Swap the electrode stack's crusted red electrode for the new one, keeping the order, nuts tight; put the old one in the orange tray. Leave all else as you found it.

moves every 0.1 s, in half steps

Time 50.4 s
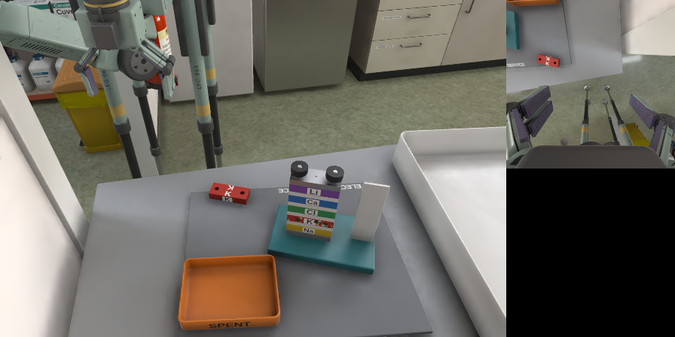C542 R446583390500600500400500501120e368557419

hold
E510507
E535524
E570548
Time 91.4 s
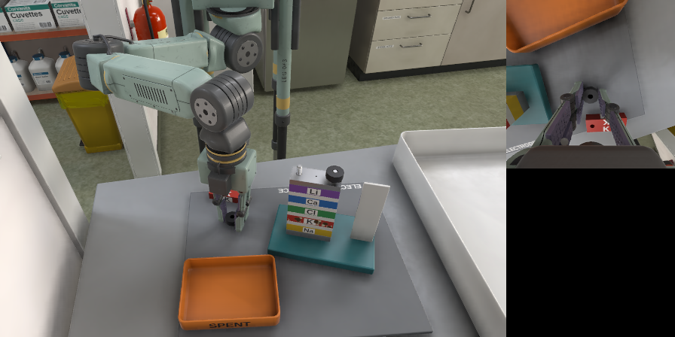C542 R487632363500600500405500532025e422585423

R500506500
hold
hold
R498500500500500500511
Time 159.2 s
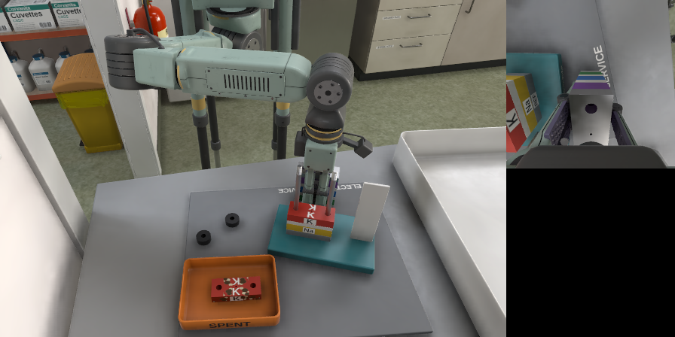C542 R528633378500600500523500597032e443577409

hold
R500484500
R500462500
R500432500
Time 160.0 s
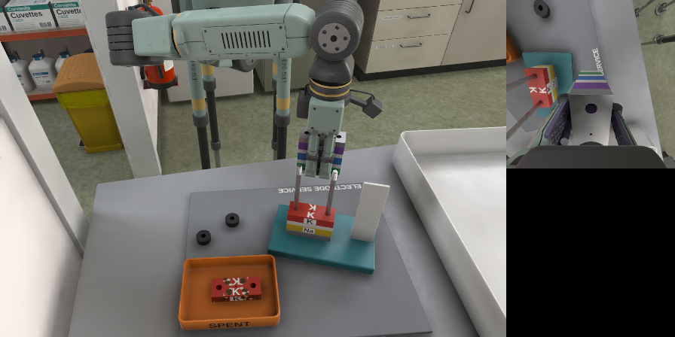C542 R528610378500600500523500597031e446567412

R500390498
R498404488
R493420473
R488444450
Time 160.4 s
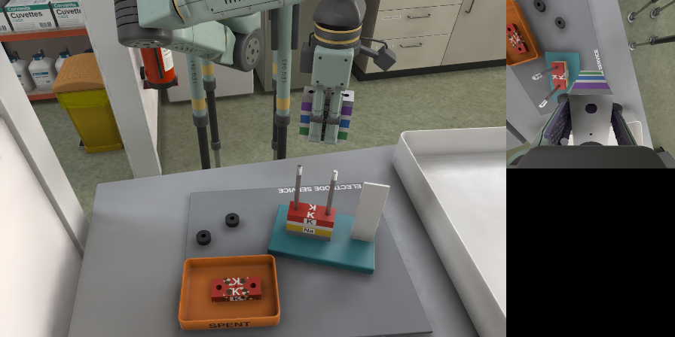C542 R528591376500600500523500597031e452558414

R484466432
R480486417500502500500
R478496415
R482506433
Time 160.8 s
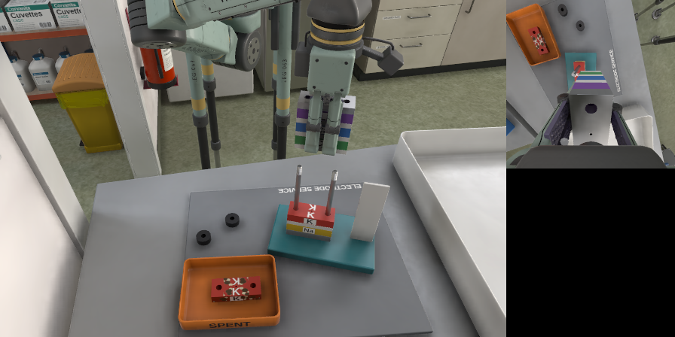C542 R524585360500600501524499597031e458559411

R489510456
R497516479
R499520492
R500518500
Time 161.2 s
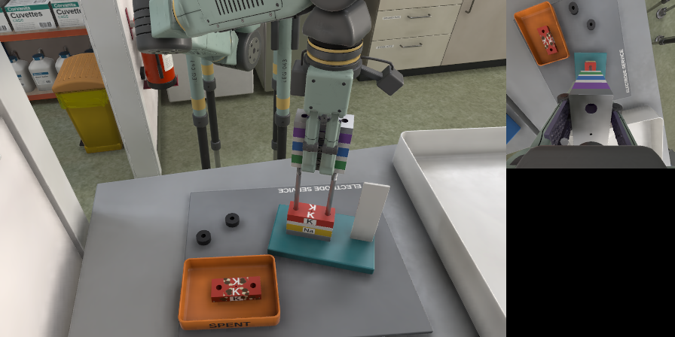C542 R523588354500600500524500597031e460561409

R500512500
R500508500
R500508500
hold
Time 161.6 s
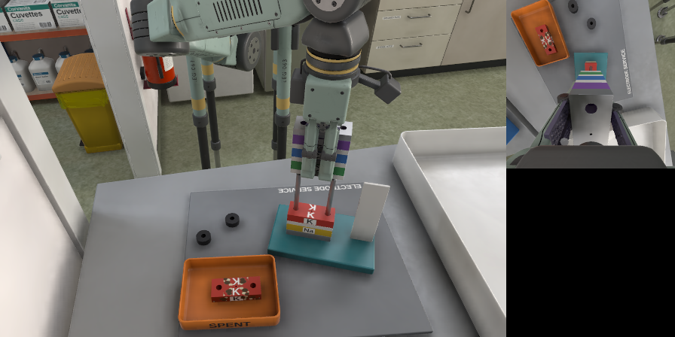C542 R522591354500600500524500597031e459562409

hold
hold
R500512502
R500528502
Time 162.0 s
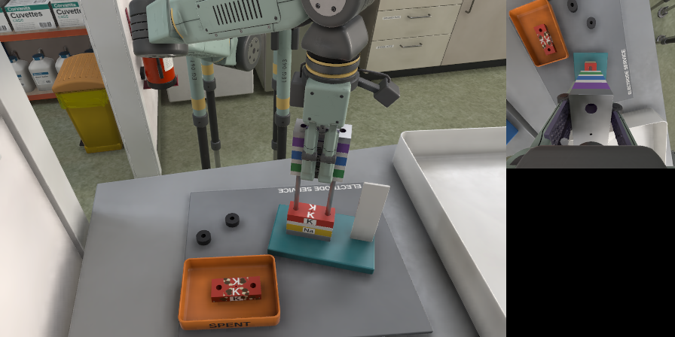C542 R523592354500600500524500597031e458562409

R500542500
R500546500
R500548500
R500548500
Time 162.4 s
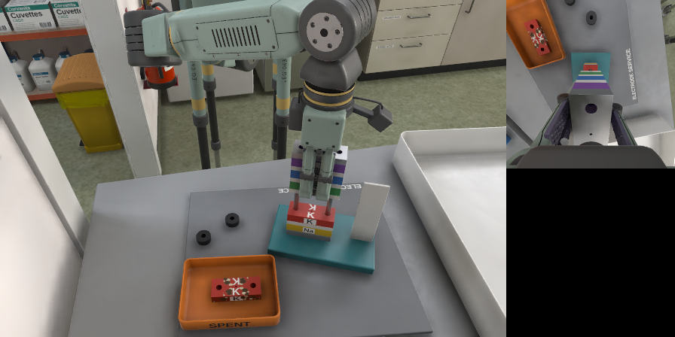C542 R523602354500600500524500597031e455566408

R500550500
R498548500
R498542500
R500532500
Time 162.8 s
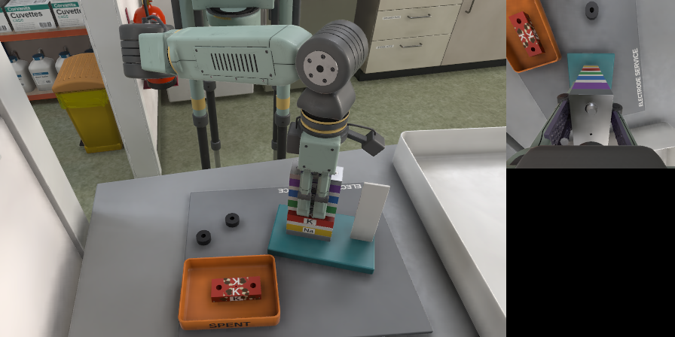C542 R522612354500600500524500597031e452571407

R502520500
R500510500
R500504500
hold
hold
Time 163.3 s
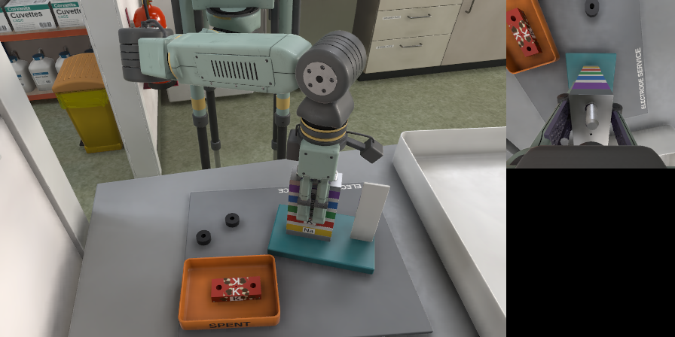C542 R522615354500600500524500597031e452573406

R500500500500500500513
hold
hold
hold
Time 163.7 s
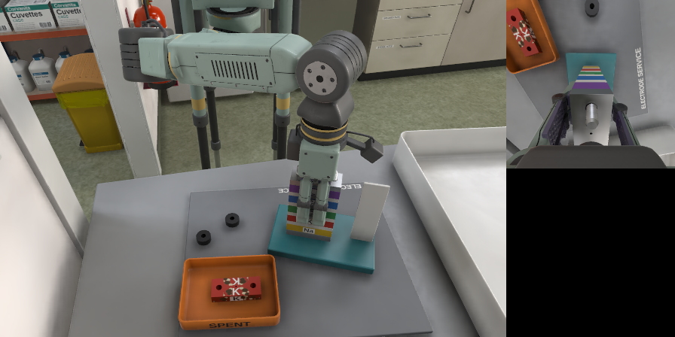C542 R523615354500600500524500597043e452573406

hold
hold
R500484502
R500464502
R500436500
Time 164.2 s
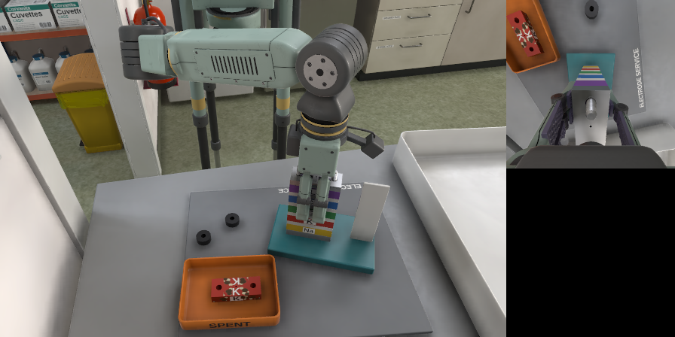C542 R522611354500600500524500597045e452571407

R500416500
R500402500
R498408500500498500500
R490428499500484500500
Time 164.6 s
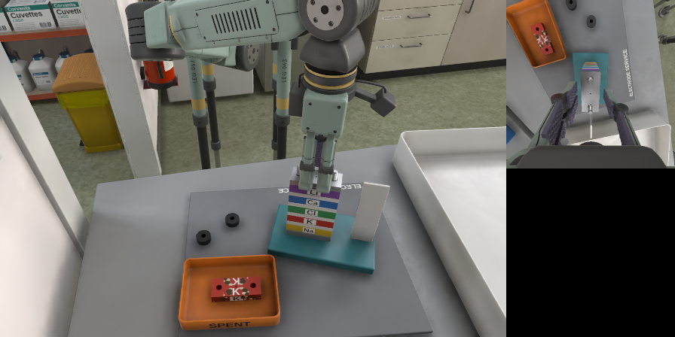C542 R522593354500600500523500597045e457563408

R474452499500468500494
R448476499500460500500
R424492498500458500500
R404502498500458502500
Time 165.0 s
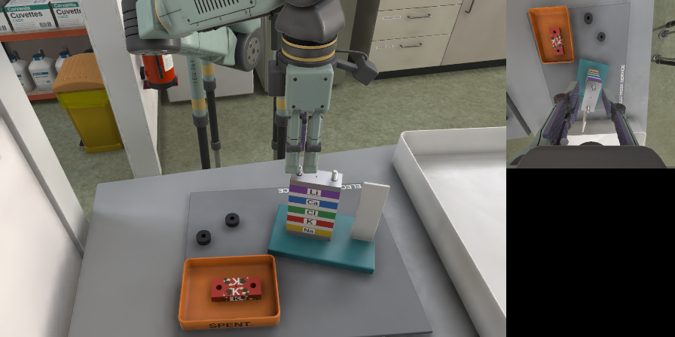C542 R513586354501600500498500600039e453562411

R396506497500458502500
R396522497500458500500
R400542498500458500500
R416566498500460500500e434528530
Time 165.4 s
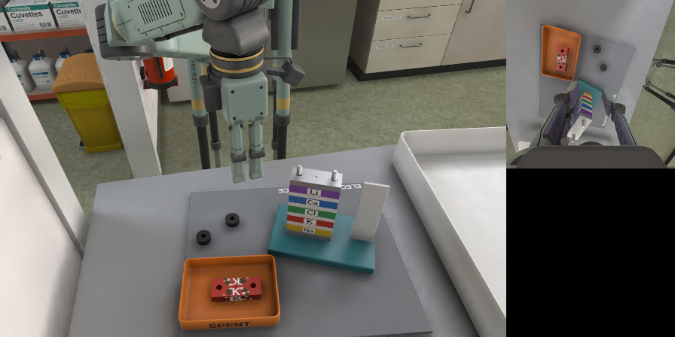C542 R492591353501600500469500595039e439568416

R430582497500458502500e440530531
R444594499500458502500e446538526
R454600498500458500500e455534523
R462598499502460500500e461532521
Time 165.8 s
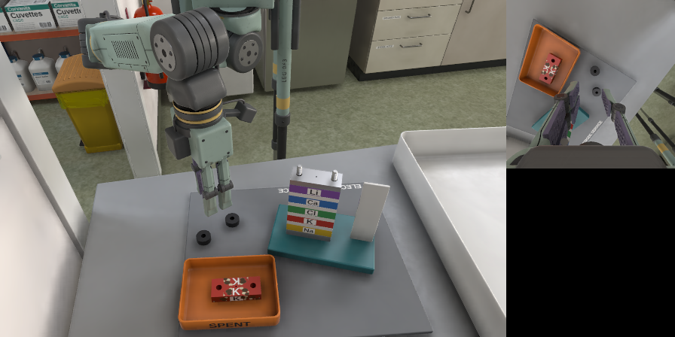C542 R479609353500600500442500582039e427574422

R468592500500460500500e466542516
R482572500500464500500e477540507
R492550499500472500500
R498524500500486500500
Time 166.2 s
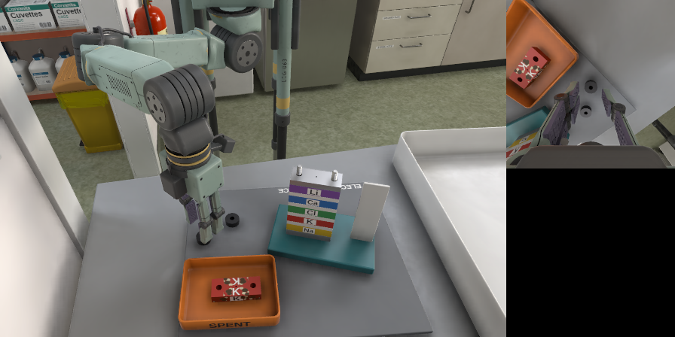C542 R475625353500600500424500565039e422582424

hold
hold
R500498500500500500500
R500500500
R502510500
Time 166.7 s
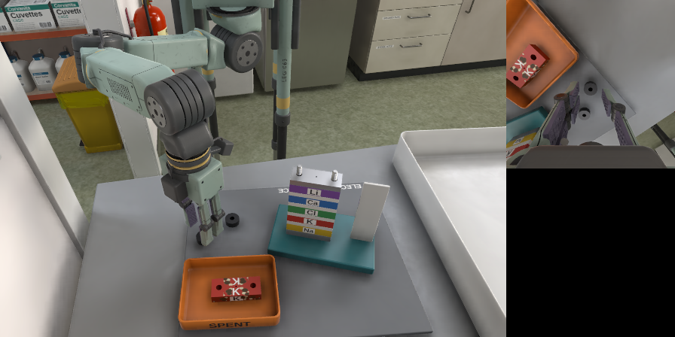C542 R475626353500600500422500563039e422582424

R502520500
R500528500
R498530500
R500524500
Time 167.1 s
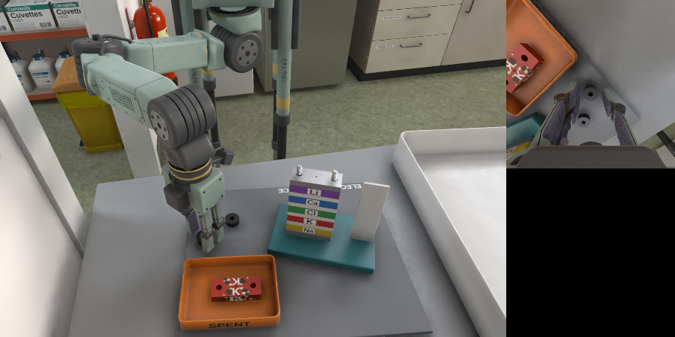C542 R475631353500600500422500563039e421585424

R500516500
R500508500
hold
hold
R502500500500500500476
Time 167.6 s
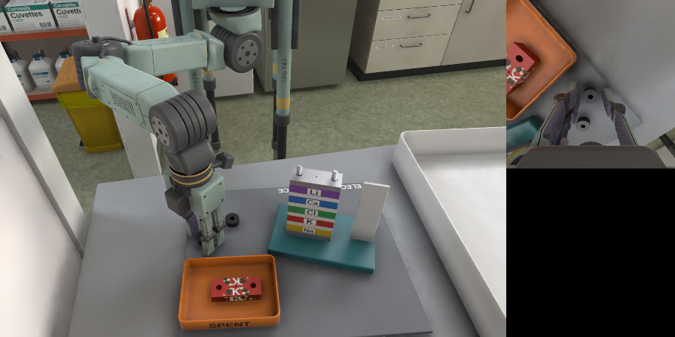C542 R475633353500600500422500563039e421586424

hold
hold
hold
hold
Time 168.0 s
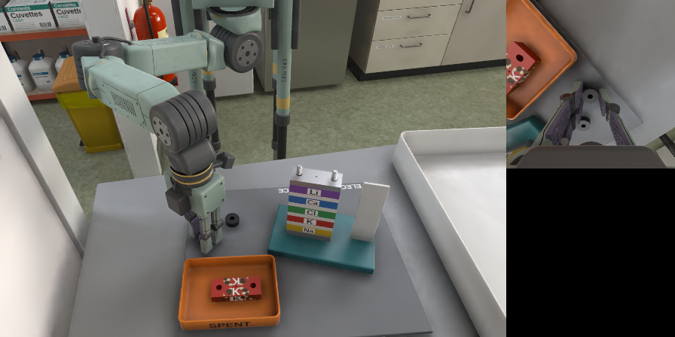C542 R475633353500600500422500563026e421586424

hold
hold
hold
hold
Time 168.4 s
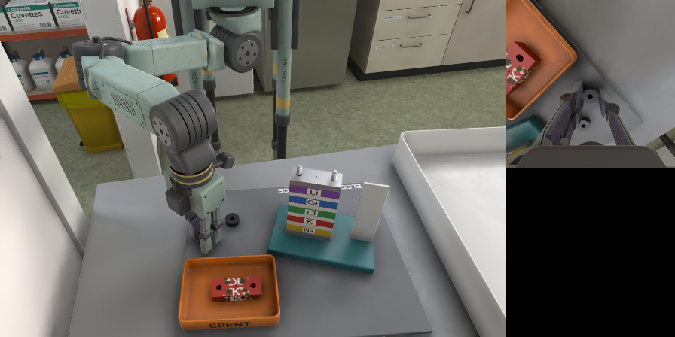C542 R475633353500600500422500563025e421586424

hold
R500484500
R500462500500498500500
R504434500500486500500
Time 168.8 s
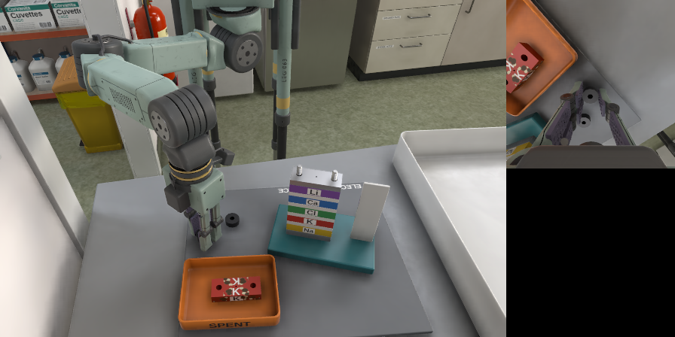C542 R475629353500600500422500563025e421584424

R510412501500472500500
R520396500500464500500
R530396500500464500500
R540394499500464502500
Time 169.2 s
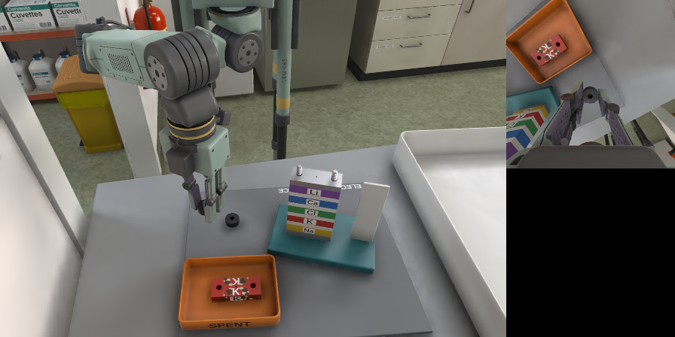C542 R478612353501600500412501547025e427575422

R546400500500466502500
R561406500500464500500
R573422499500464500500
R591438497500464500500
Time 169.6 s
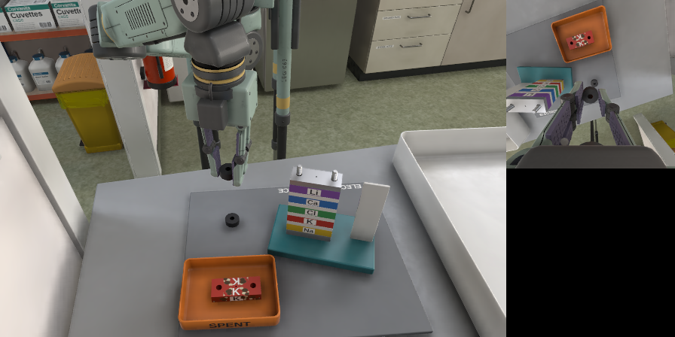C542 R490590353500600500402500520025e438566417

R603458499500464500500
R609482500500464500500
R613494498500464500500
R605502499500466500500
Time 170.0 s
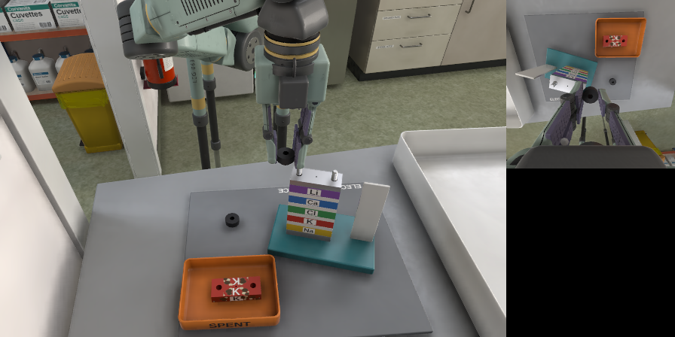C542 R513585352500600501400500494025e455563409

R593502500498466500500
R571506499498470498500
R544510500500476498500
R520516499
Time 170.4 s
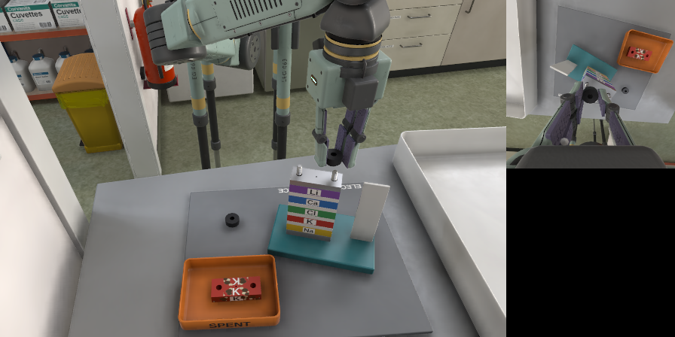C542 R527586352500600500403500475025e466564405

R508520499500496500500
R500518500
R498514500
R500510500
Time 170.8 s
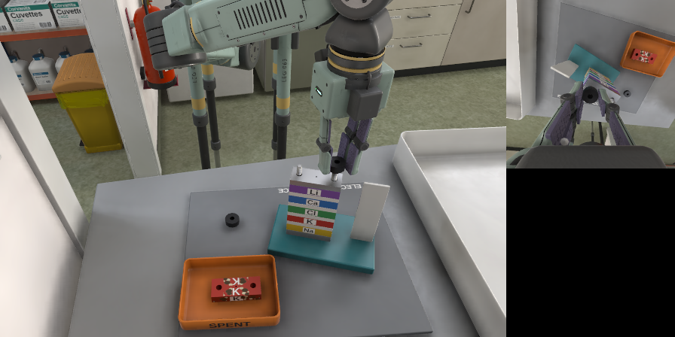C542 R529589352500600500404500471025e465566404

R500508500
hold
R500502500
hold
hold
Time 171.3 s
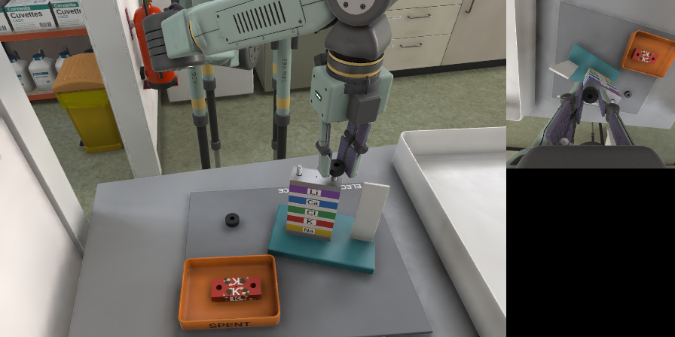C542 R529591352500600500404500471025e465566404

R500506500
R500512500
R500514500
R500508500500508500500
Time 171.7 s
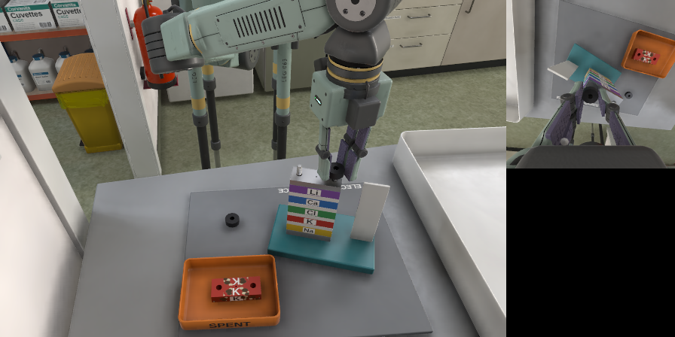C542 R529593352500600500404500471025e464567404

R500504500498546500500
R500502500500588500500
R500504500500614500500
R500504500500616500500
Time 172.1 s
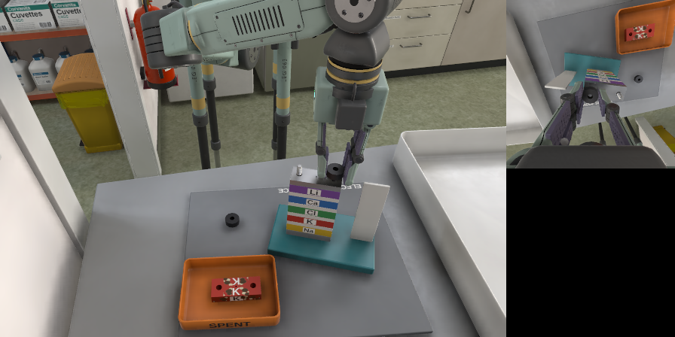C542 R529593352500600500402500522025e464565405

R500504500500616500500
R500502500500618500500
R500502500500618500500
R500504500500616500500
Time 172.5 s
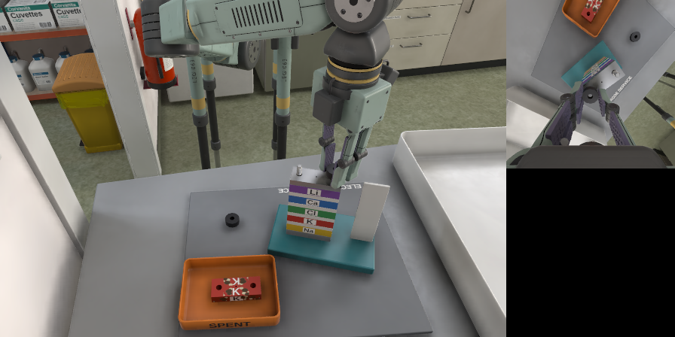C542 R529593352500600500449500586025e463561407

R500504500500620500500
R500504500500618500500e499492506
R500504500500616500500
R500504500500616500500e500504498
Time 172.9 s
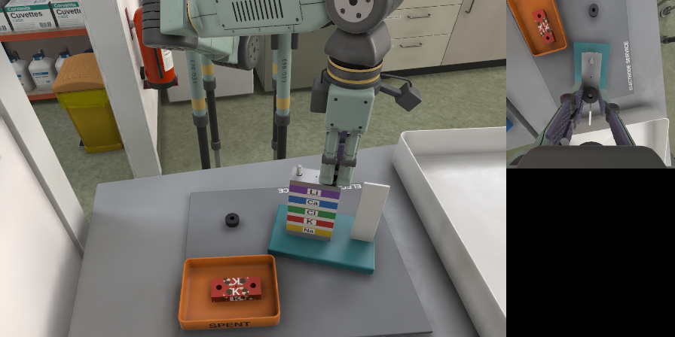C542 R529593352500600500520500598025e464558409

R500504500500616500500
R500504500500618500500e500498500
R500504500500616500500e498504498
R500504500500618500500
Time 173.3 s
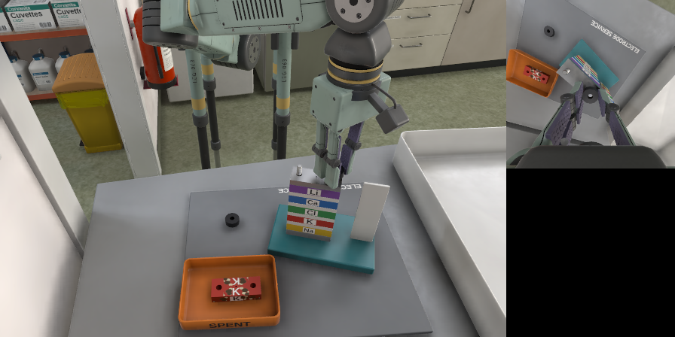C542 R529593352500600500591500542025e464558409

R500504500500618500500e498506498
R500504500500618500500
R500502500502616500500e500506496
R500504500500616500500e499506496
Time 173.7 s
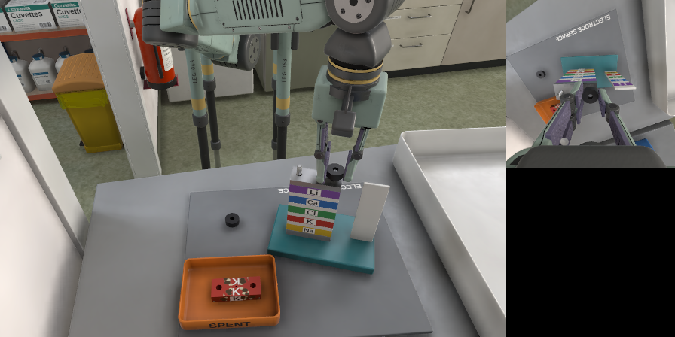C542 R529593352500600500596500471025e464558409

R500504500500616500500
R500504500500616500500e498502500
R500504500500616500500
R500504500500618500500
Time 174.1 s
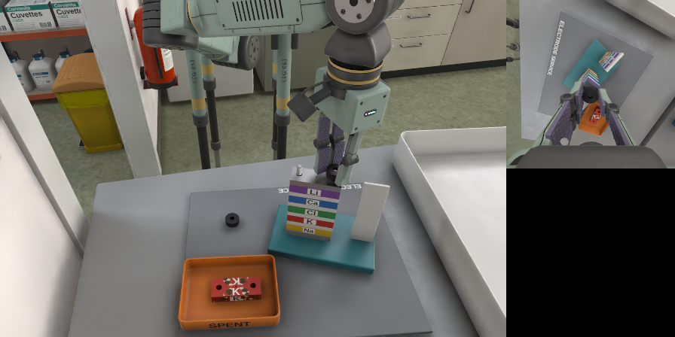C542 R529593352500600500543500410025e464558409

R500504500500618500500e500482512
R500504500500610500500
R500504500500572500500
R500502500500528500500
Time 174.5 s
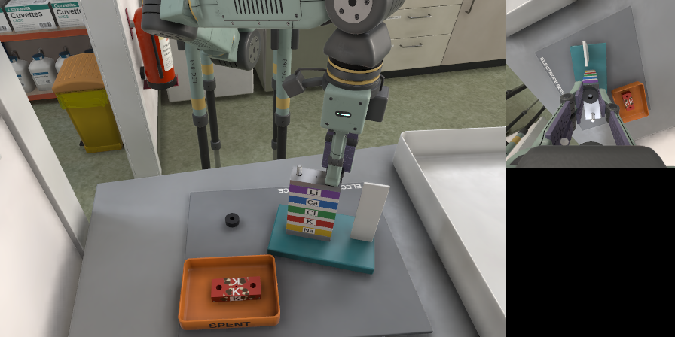C542 R529593352500600500467500406025e464554411

hold
hold
R500502500500498500510
R502502500500490500509
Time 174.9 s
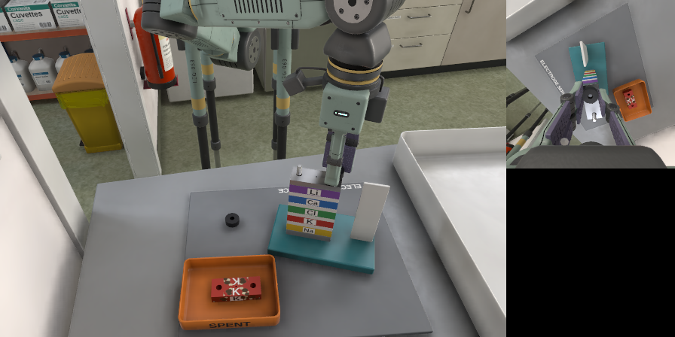C542 R529593352500600500462500407026e464554411

R502502500500452500500
R500500500500410500500
R500500500500388500500
R500500500500384500500
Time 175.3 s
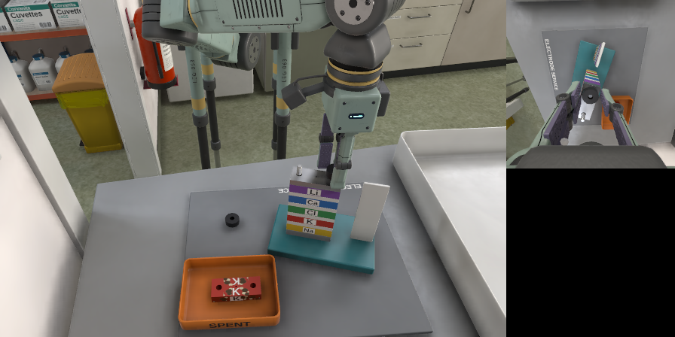C542 R529593352500600500513500401034e464557409

R500500500500382500500
R500500500500384500500
R502500500500384500500
R502500500500382500500
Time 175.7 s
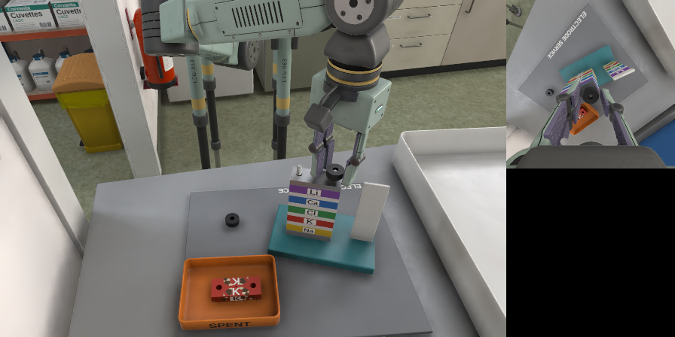C542 R529593352500600500576500435034e463562407

R500500500500384500500
R500500500500386500500
R500500502500384500500
R500500502500382500500e503524488
